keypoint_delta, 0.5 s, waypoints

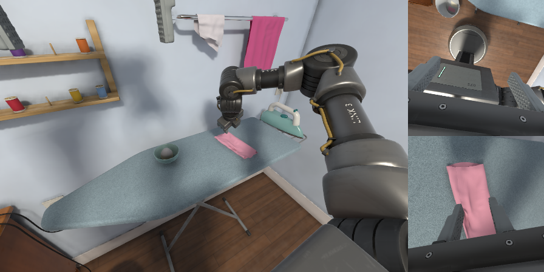R 123 394 619, 14 84 52, 74 -44 51, 41. L -93 2 163, 0 100 0, 88 0 48, 110. Camera 1392, 0 58 81, 100 0 0

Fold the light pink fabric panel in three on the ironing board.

R601420459411501453462531489 L499500500
